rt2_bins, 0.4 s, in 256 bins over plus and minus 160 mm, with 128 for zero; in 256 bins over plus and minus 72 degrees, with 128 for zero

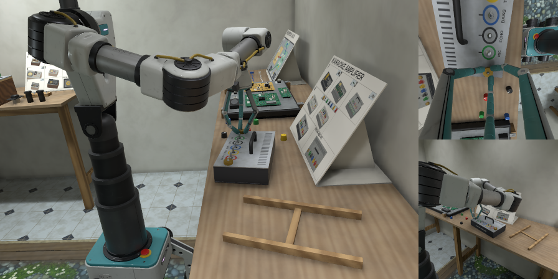R 484 30 68, 0 0 -100, -83 56 0, 17, tips 0 -15 198, 14 4 198, -8 12 198. Base. Camera 549 -999 471, -16 91 -38, 99 13 -9

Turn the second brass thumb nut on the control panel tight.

0 128 128 128 128 128 124 183 128 128 128 128 129 128 127 126 127 128 128 128
